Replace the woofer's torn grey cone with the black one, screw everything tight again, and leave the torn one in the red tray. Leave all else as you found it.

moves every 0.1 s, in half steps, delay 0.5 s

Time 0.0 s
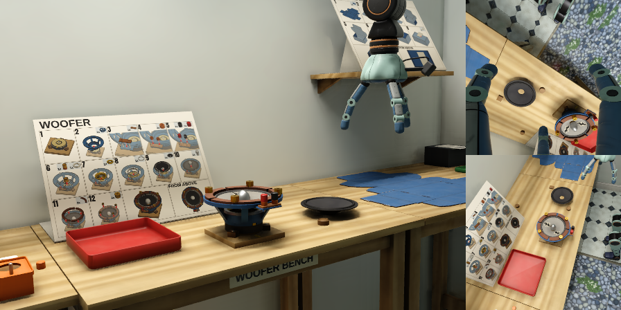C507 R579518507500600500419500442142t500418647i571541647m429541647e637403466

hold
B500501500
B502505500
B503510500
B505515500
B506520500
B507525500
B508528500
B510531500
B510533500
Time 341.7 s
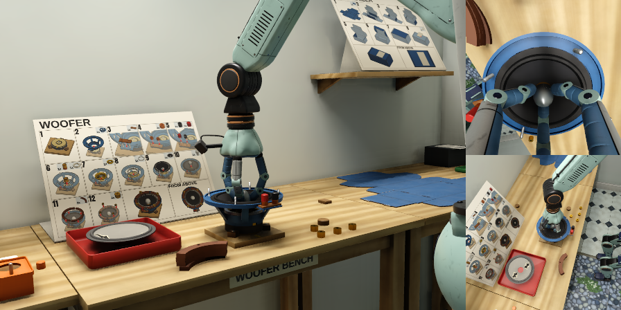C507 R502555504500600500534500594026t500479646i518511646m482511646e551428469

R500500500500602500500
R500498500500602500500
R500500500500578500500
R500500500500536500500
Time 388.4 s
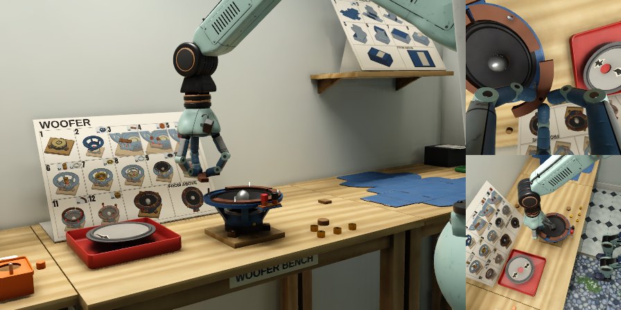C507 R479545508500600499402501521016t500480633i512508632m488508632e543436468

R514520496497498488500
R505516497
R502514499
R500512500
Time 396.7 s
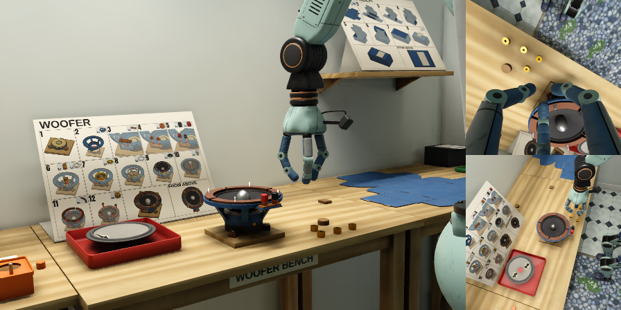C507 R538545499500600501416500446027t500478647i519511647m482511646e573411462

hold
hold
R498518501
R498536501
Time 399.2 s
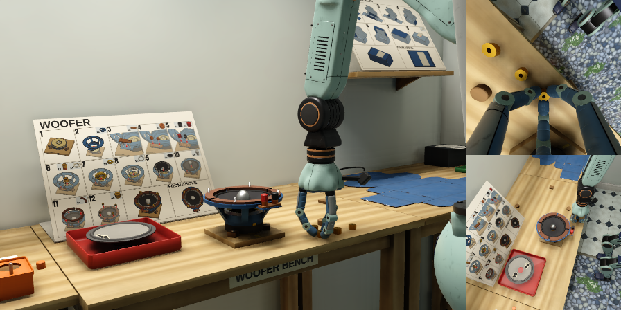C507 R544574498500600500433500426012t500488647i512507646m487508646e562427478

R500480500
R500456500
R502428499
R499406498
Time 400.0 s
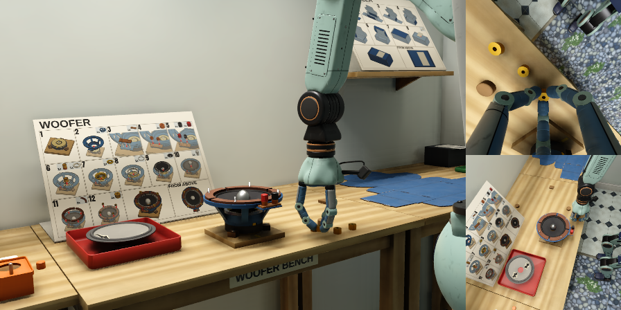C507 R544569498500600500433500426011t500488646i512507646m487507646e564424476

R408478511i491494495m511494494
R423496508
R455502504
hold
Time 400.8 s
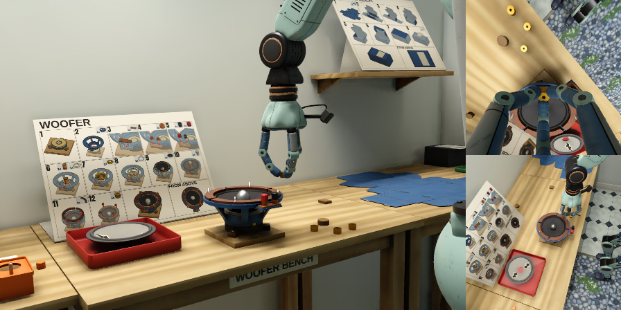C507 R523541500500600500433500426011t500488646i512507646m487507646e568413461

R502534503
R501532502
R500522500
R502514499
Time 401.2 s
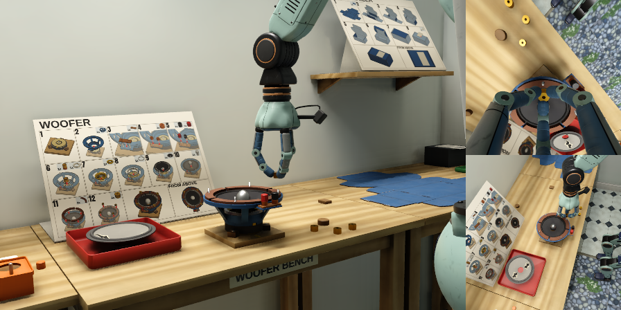C507 R521541500500600500433500426011t500488646i512507646m487507646e567414462

R502512499
R500508500
R500504500500508500500
R500500500500546500500
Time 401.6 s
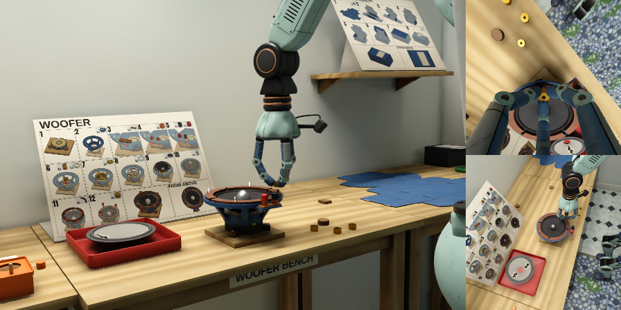C507 R522547500500600500433500426011t500488646i512507646m487507646e564416464

R500500500500586500500
R499500498500604500500
R499500498500606500500
R500500500500606500500
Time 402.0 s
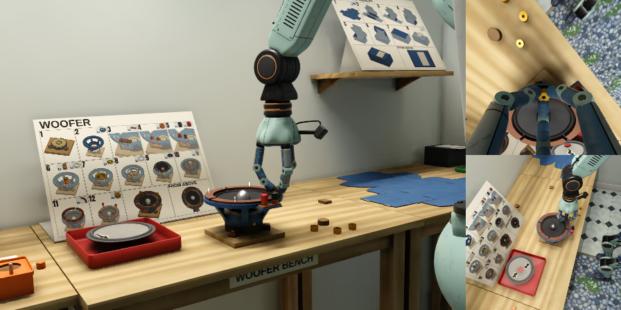C507 R522549500500600500433500426011t500488646i512507646m487507646e563417465

R500500500501608502500
R499500498499606503500
R499500498498606501500
R500500500500606500500
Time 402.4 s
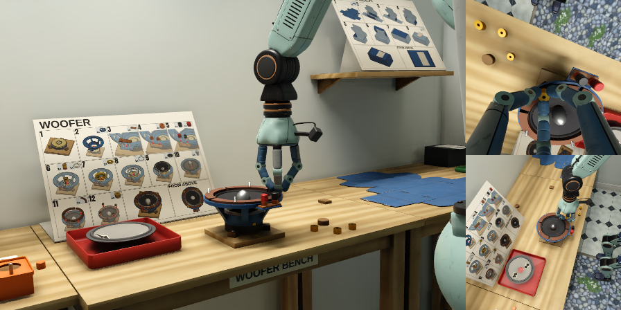C507 R522549500500600500404500472011t500488646i512507646m487508646e563417465

R500500500500606500500
R497500499500606500500
R498500501500608500500
R498500501501606502500
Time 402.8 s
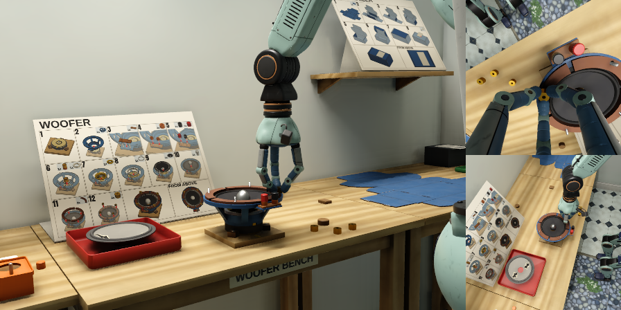C507 R522549500500600500413500550011t500488646i512507646m487508646e563417465

R500500500501606502500
R500500500500608500500
R498500501500608500500
R498500501501608502500
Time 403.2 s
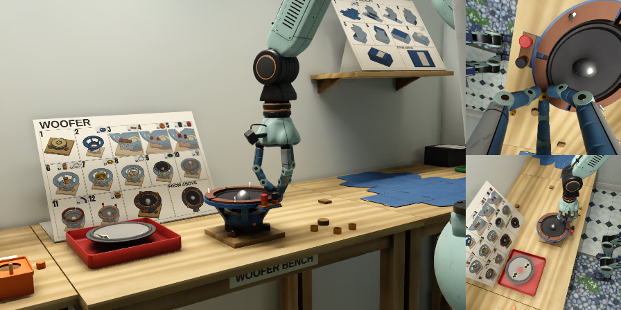C507 R521549500500600500477500597011t500488646i512507646m487508646e563417465

R498500501501606502500
R500500500500606500500i489496495m510492494
R501500502500606500500
R501500502500608500500
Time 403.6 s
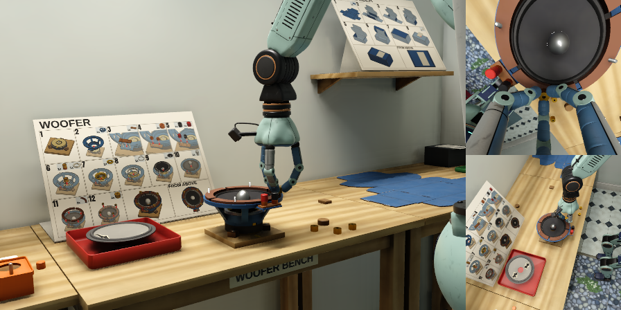C507 R521549500500600500554500584011t500488646i513507646m488508646e563417465

R501500502500598500500
R500500500500562500500
R500500500500522500500
hold
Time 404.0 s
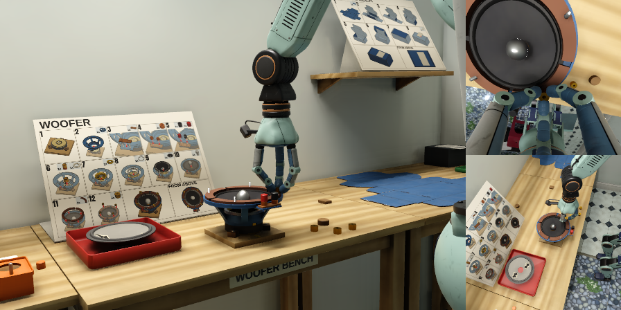C507 R521549500500600500598500518011t500488646i512507646m488508646e563418465

hold
Rt500504498i495497497m505496497
Rt500499500i499500500m501500500
Rt500498500i502501500m498501500
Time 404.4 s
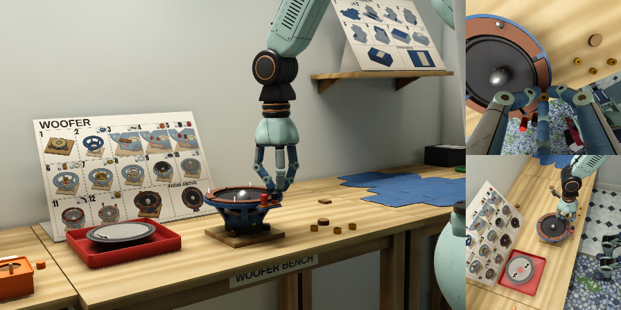C507 R521549500500600500588500453011t500488646i512507646m487507646e563418465

Rt500496500i504502500m497502500
Rm497502500
hold
Rt500497500m499500500
hold
R500500500500478500500
R500500500500436500500t500499500
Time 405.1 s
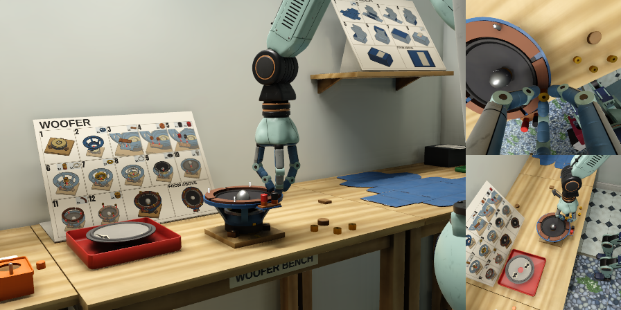C507 R521549500500600500588500452017t500485646i514509646m485509646e563418465

R500500500500406500500
R500500500500398500500
R500500500500398500500
R500500500500398500500m500501500
R500500500500396500500
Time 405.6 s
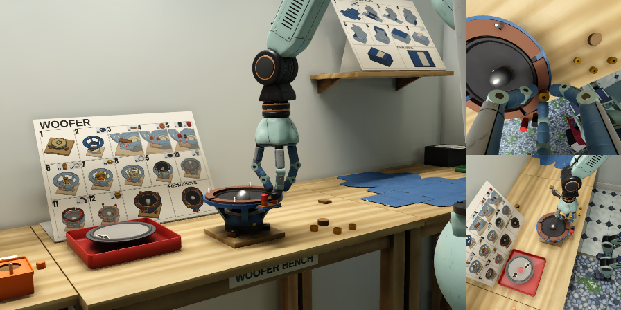C507 R521549500500600500591500458022t500481646i516510646m483509646e563418465

R500500500500396500500
R500500500500396500500
R500500500500398500500
R500498500499398498500
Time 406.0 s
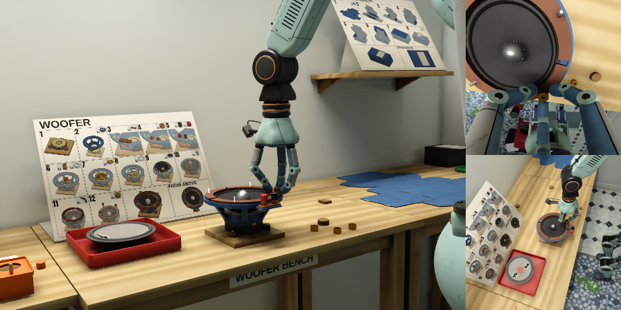C507 R521549500500600500595500530022t500481646i516510646m483509646e563418465

R500498500499396498500
R500500500500398500500
R502500499500396500500
R502500499500398500500i501500500
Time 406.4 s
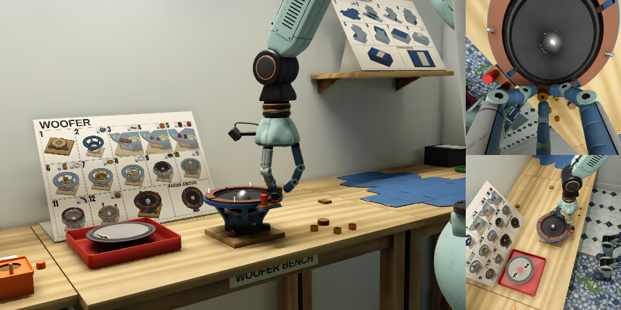C507 R521549500500600500545500589022t500481646i516510646m483510646e563417465

R500500500500396500500
R500500500500396500500
R500500500500398500500
R500500500502398499500
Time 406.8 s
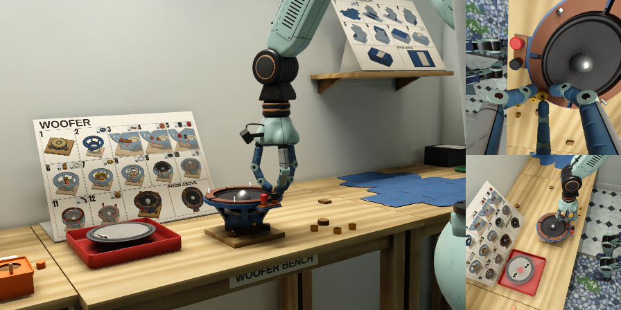C507 R521549500500600500469500595022t500481646i516510646m483510646e563417465

R500500500502398499500
R500500500500396500500
R500500500499398498500
R500500500502396499500
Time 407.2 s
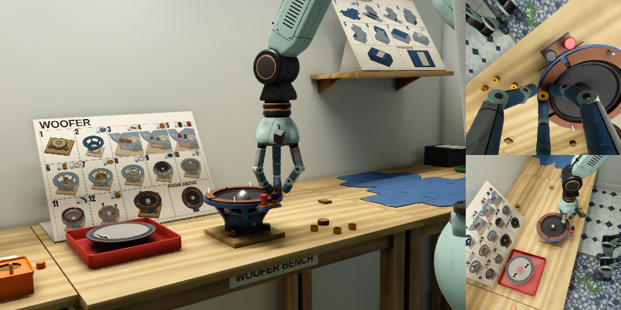C507 R521549500500600500411500545023t500481646i517510646m483510646e563417465

R500500500500398500500
R500498500500398500500
R500498500500398500500
R500500500502396499500
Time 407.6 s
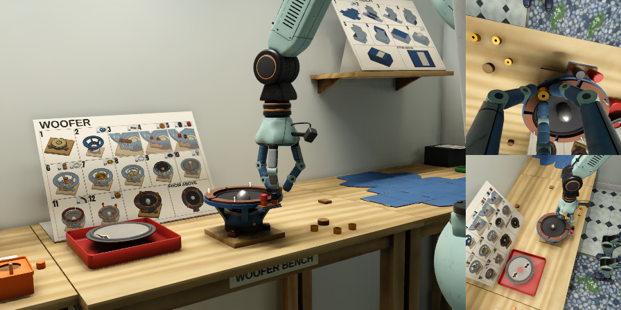C507 R521549500500600500405500469023t500481646i517510646m483510646e563417465

R500500500502396499500
R500500500500398500500
R500500500500398500500
R500500500500420500500
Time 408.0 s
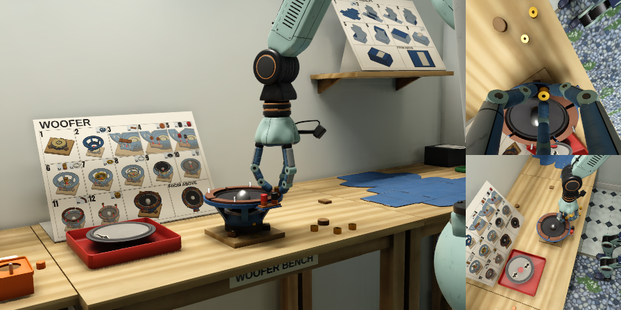C507 R521549500500600500454500411023t500481646i517510646m483510646e563417465

R500500500500462500500
R500500500
hold
hold
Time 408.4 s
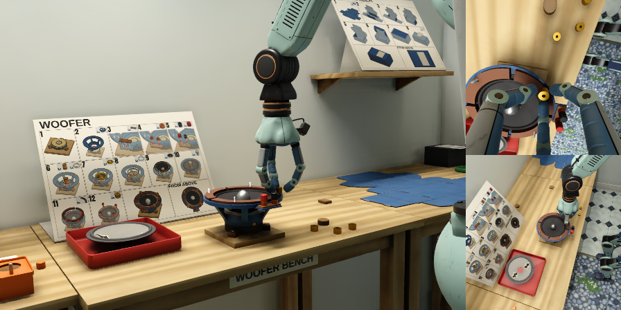C507 R521549500500600500531500405023t500481646i517510646m483510646e563417465

R502500499t500505500i496498500m504498500
hold
Rt500505500m504497500
Rt500499500i496498500m504497500
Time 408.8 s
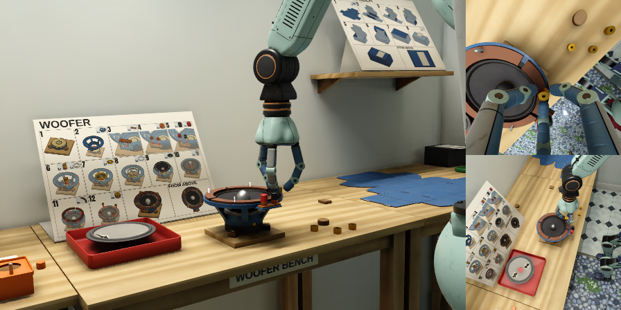C507 R521549500500600500563500422023t500481646i517510646m483510646e563417465

Rt500499500i496498500m500499500
Ri496498500
Rt500503499i498499499m503498499
R500500500500506500500t500506498i495497497m508496497
R500500500500544500500t500505498i496498497m507496497
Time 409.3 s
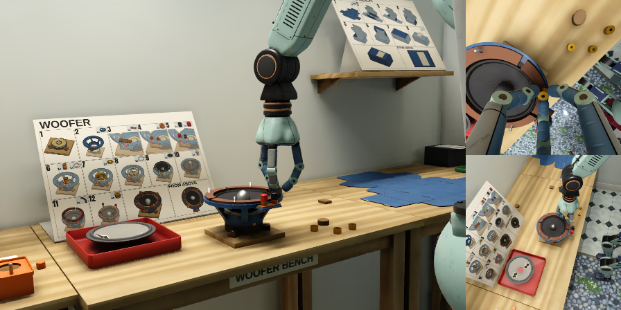C507 R521549500500600500563500422015t500485647i514508646m486508647e563417465

R500500500500584500500t500505498i495497497m507496497
R500500500500598500500t500505497i493497496m507495496
R500500500500602500500t500506497i492497496m508494495
R500500500500602500500t500507497i490497495m509493495
R500500500500604500500t500507497i489496495m510492494
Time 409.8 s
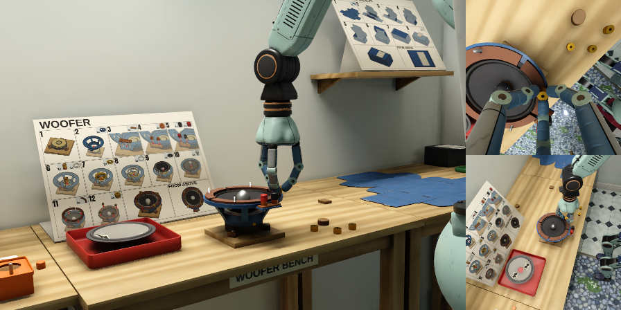C507 R522549500500600500562500421013t500485647i512507647m487508647e563417465

R500500500500602500500t500508497
R500500500498602501500
R501500502498604501500
R501500502500602500500
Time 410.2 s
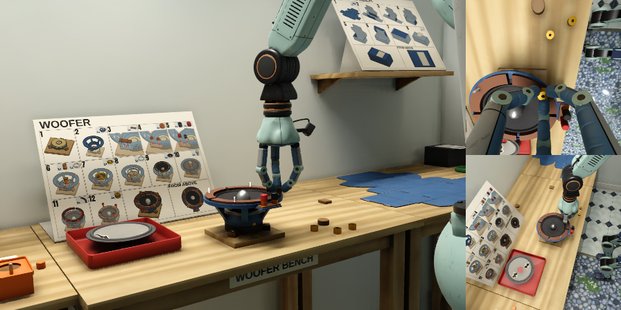C507 R522549500500600500497500400012t500486646i512506646m488508647e563417465

R500500500500602500500i489497494m510491493
R500500500500602500500
R500500500500602500500
R500500500500604500500
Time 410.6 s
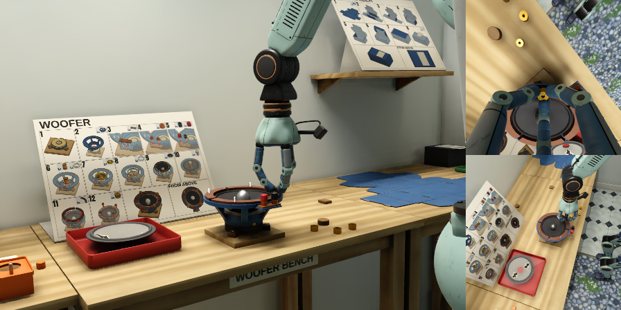C507 R522549500500600500427500432011t500486646i512505646m488508646e563417465

R500498500500604500500
R502498499501604502500i488498495m510491494
R502500499501602502500
R502500499498604501500
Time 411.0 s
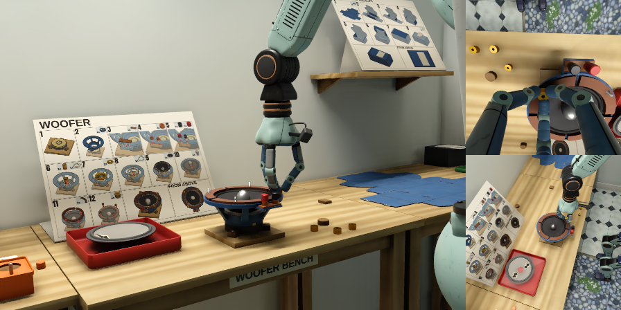C507 R522549500500600500400500504011t500486646i512506646m488508646e563417465

R500500500498604501500
R501500502500604500500
R503500501500602500500
R502500499500602500500
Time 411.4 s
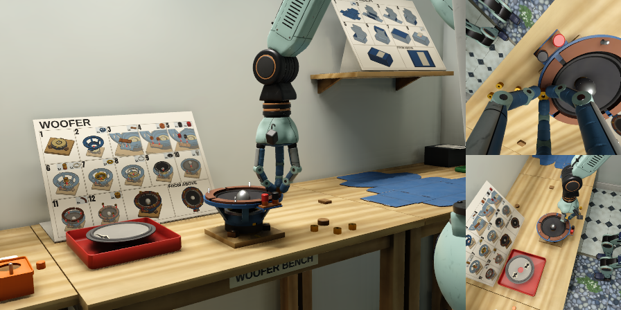C507 R521549500500600500432500573011t500486646i512506646m488508646e563417465

R502500499500604500500
R502498499500602500500
R502498499500602500500
R502500499500604500500
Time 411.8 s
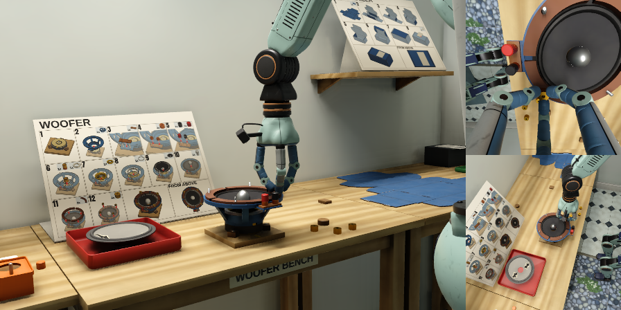C507 R521549500500600500504500600011t500486646i511507646m488508646e563417465

R500500500500604500500
R500500500500604500500
R502500499500602500500
R502500499500596500500
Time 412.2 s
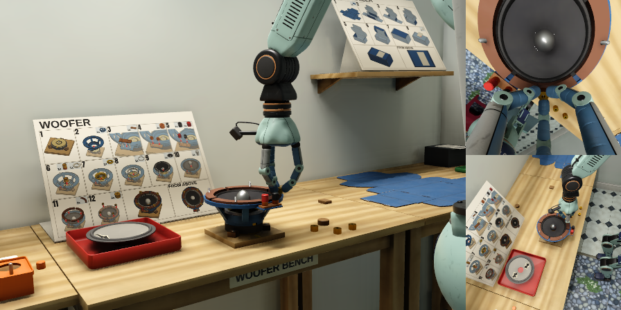C507 R521549500500600500573500568011t500486646i511507646m488508646e563417465

R500500500502558499500
R500500500502520499500t501507496i489499495
Rt501506497i491500496m509492494
Rt501505497i493500497m508493495
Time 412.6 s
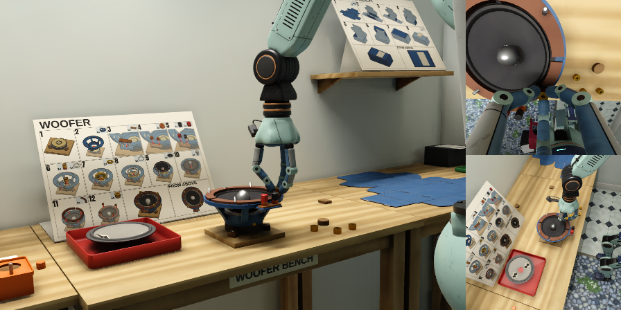C507 R521549500500600500600500496011t500486646i511506646m488508646e563417465

Rt501504499i495500498m506495497
Rt500501499i498500499m502498499
Rt500499500i501500500m499501500
Rt500497500i503501500m498502500
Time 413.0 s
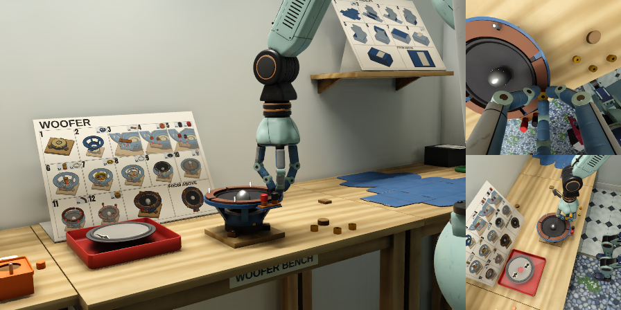C507 R522549500500600500587500451011t500486646i511506646m488508647e563417465

Rt500496500i503502500m497502500
hold
Ri503502500
hold
R500500500500492500500
R500500500500456500500
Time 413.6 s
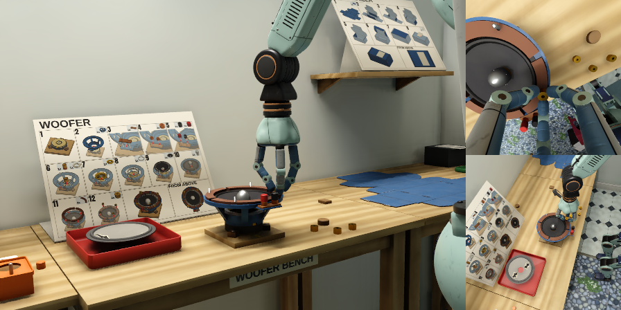C507 R522549500500600500587500452015t500484646i512507646m486508647e563417465

R500500500500418500500i501500500
R500498500500400500500
R500498500500398500500
R500500500500398500500
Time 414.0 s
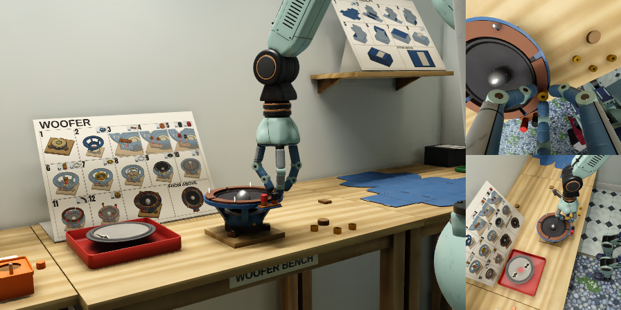C507 R522549500500600500588500452021t500481646i515510646m484510647e563417465

R500500500500396500500
R500500500499396498500
R500500500499398498500
R500500500500398500500
